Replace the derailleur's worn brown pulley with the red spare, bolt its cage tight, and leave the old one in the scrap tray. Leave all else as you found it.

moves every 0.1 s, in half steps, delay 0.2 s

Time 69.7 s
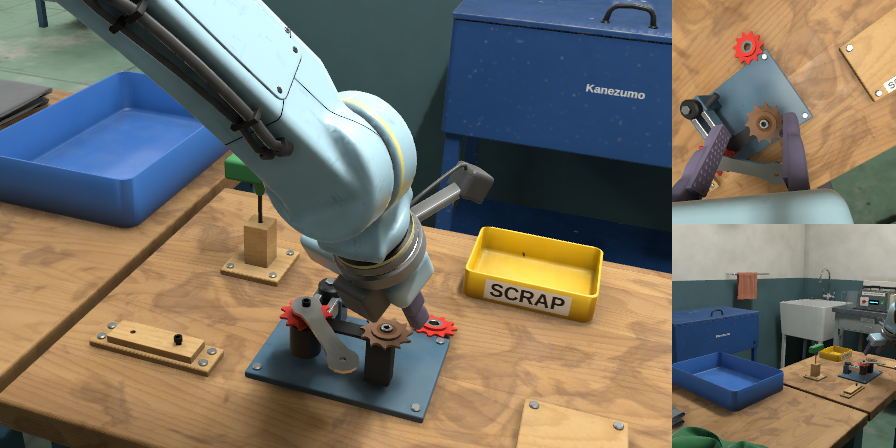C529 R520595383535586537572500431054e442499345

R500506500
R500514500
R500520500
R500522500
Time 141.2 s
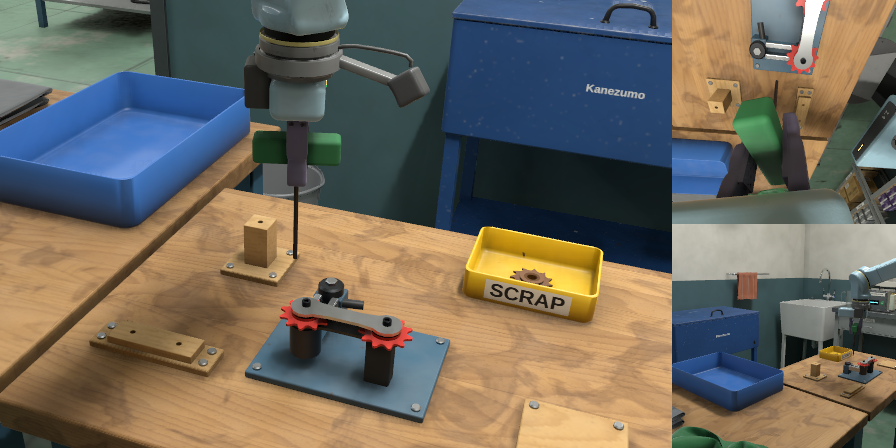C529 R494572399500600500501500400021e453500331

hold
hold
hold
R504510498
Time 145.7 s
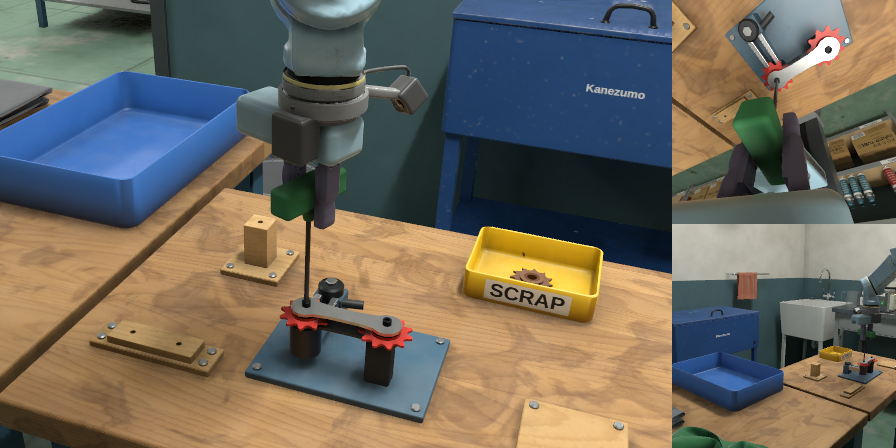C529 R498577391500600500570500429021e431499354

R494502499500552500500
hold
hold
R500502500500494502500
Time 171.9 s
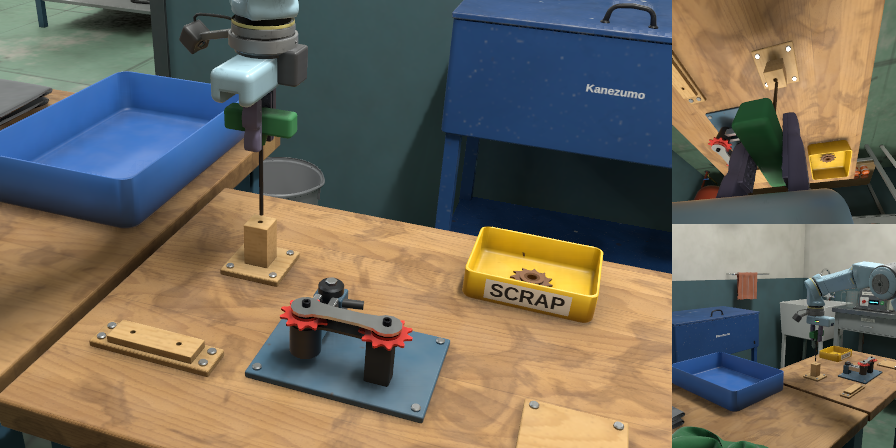C529 R482580441500600500533500594021e436518375

R502506498
R502506498
R500506500
R500504500
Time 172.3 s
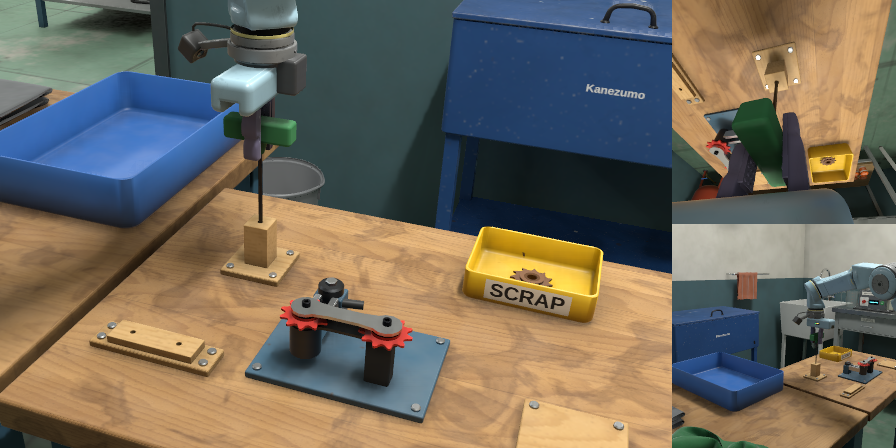C529 R483582441500600500532500595021e436518375

hold
R500500500
hold
R500502500
R500516500
R500530500
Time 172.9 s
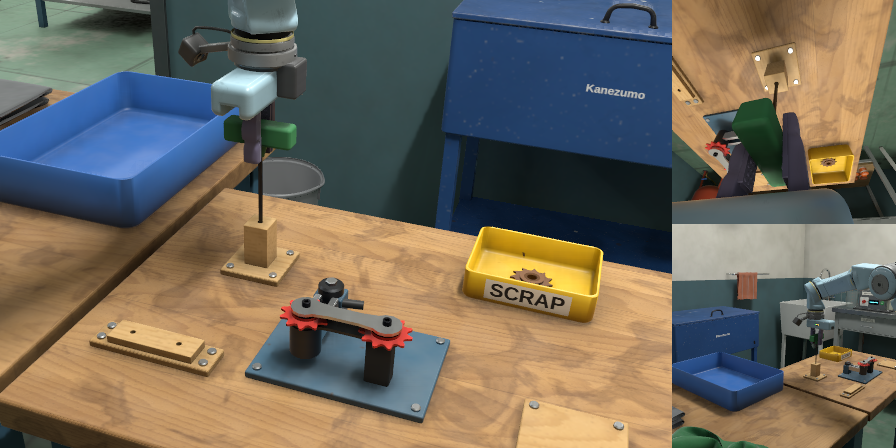C529 R483583441500600500532500595021e436519376

R500540500
R500542500
R500534500
R500522500
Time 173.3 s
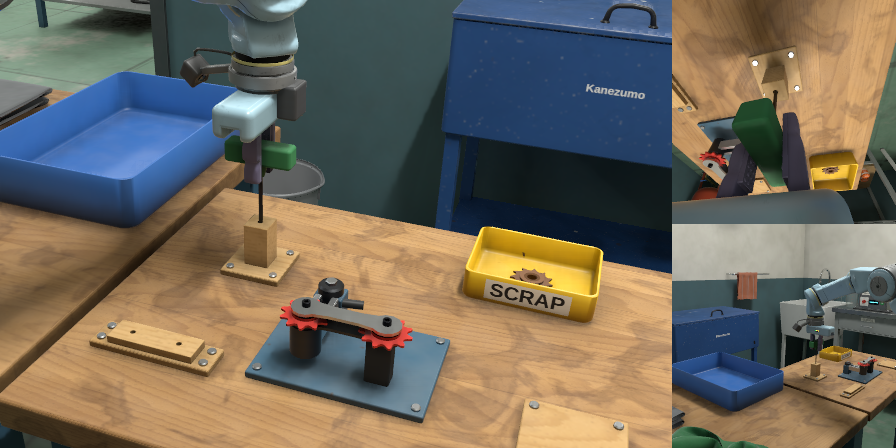C529 R483590441499600500532501595021e436520376

hold
R500502500
hold
hold
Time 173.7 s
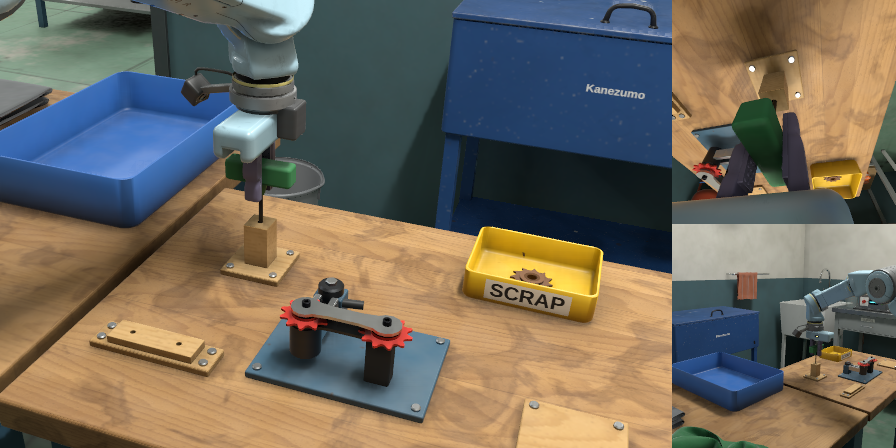C529 R483594441500600500532500595021e436521377

R500500500500500500513
hold
hold
hold
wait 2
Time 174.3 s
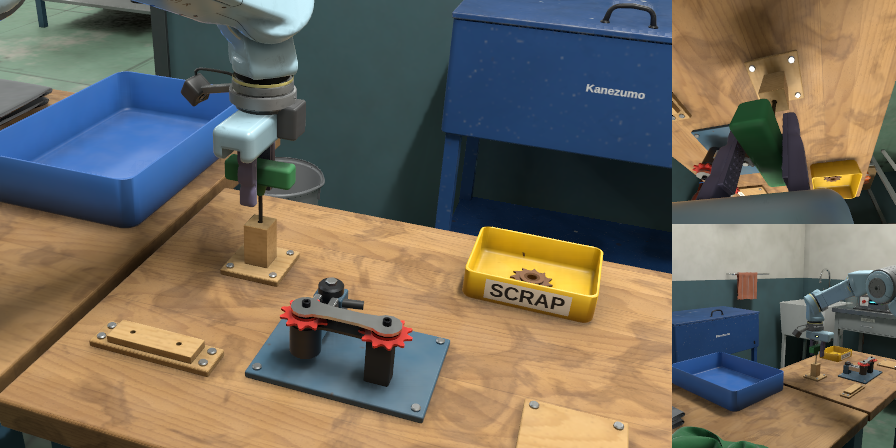C529 R483594441500600500532500595034e436521377

hold
R502500502
R502492504
R500482502
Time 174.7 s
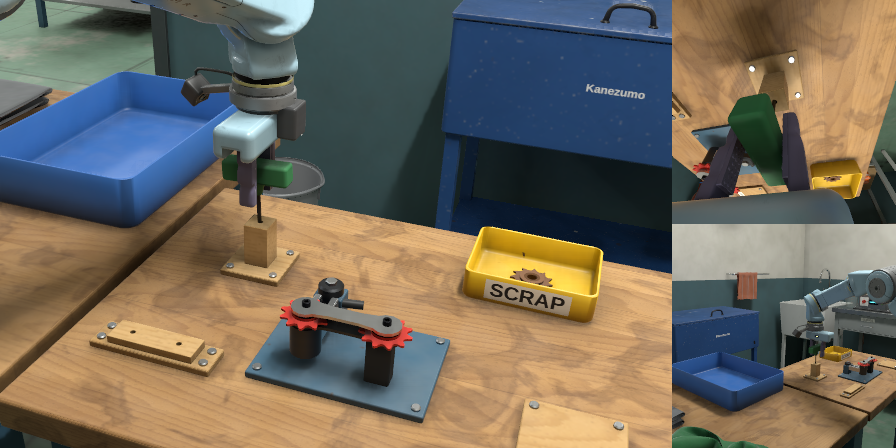C529 R483594441500600500532500595034e436521377

R500472500
R500464502
R500454500503518506500
R498444498510550517500
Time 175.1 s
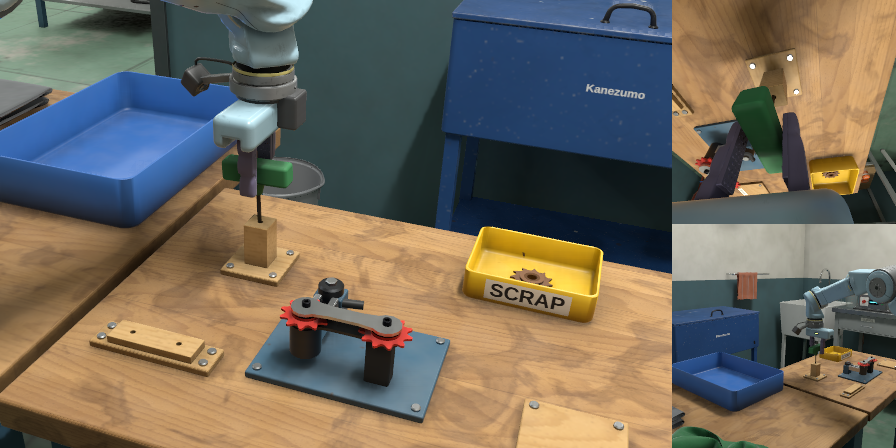C529 R483590441499600500532500595034e436521377

R495438489516572524526
R486440476519578524500
R479444468522576520500
R478446463526576517500
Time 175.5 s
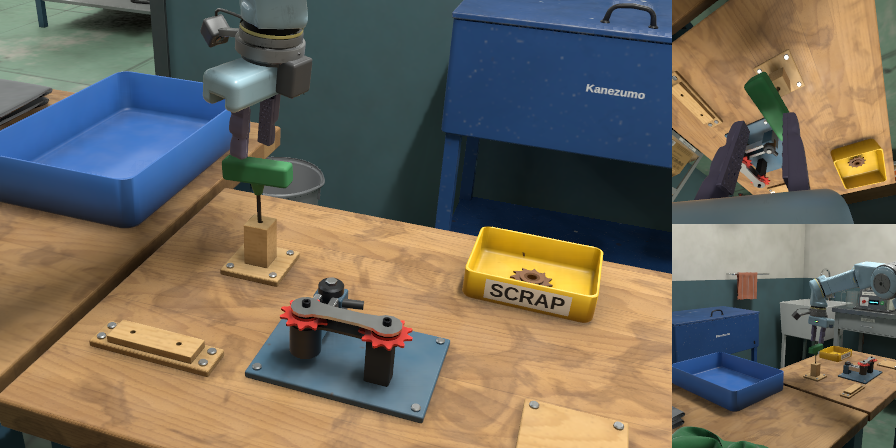C529 R482579440490599508561500579035e437516373

R476446461529576513500
R476446459529576509500
R478452465527570507500
R483464472522552502500
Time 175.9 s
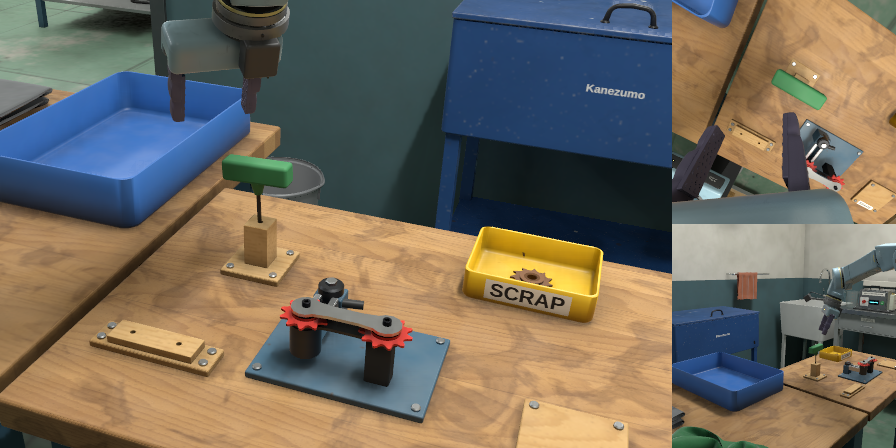C529 R478567433489593534595499532060e427500358

R492480483512532499500
R497490494504514500500
hold
hold
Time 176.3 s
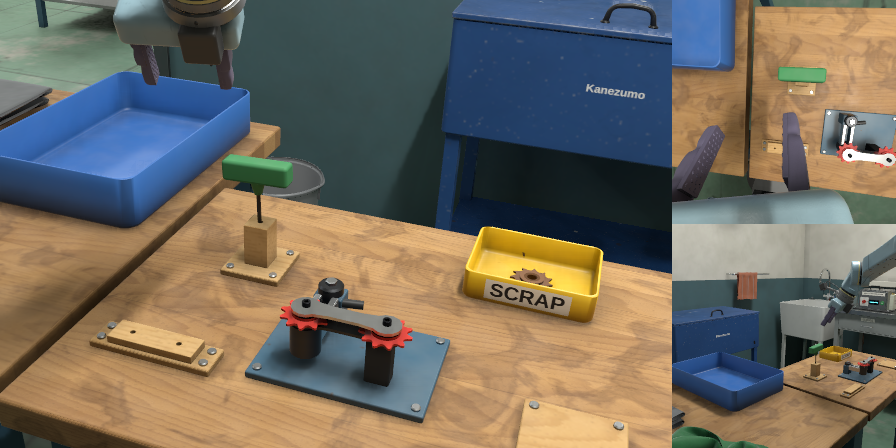C529 R474558426505586551600500491060e416491345

hold
hold
hold
hold
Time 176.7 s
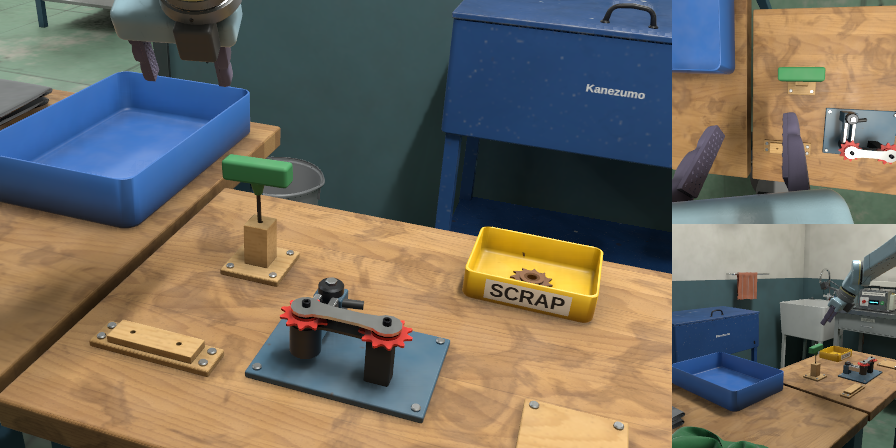C529 R474558426505586551599500490060e416491345

hold
hold
hold
hold
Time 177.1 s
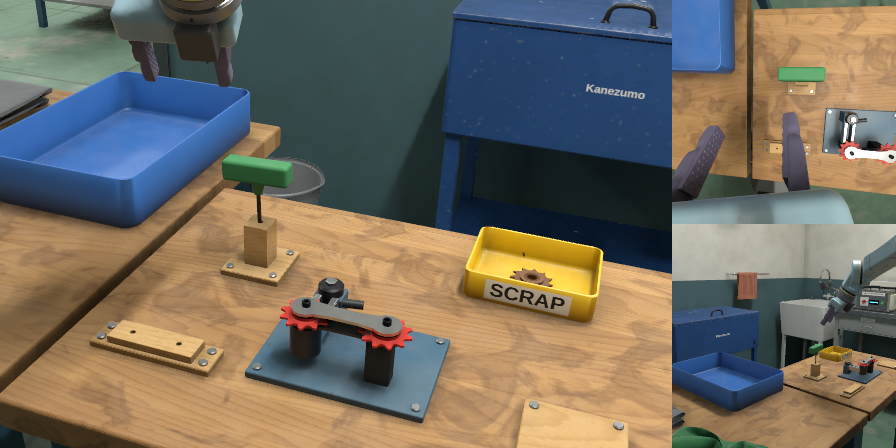C529 R474558426505586551599500490060e416491345

hold
hold
hold
hold
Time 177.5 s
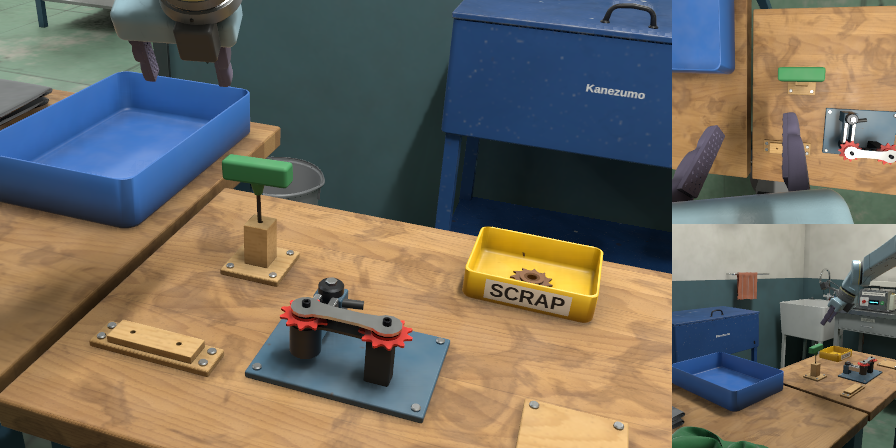C529 R474558426505586551599500490060e416491345

done
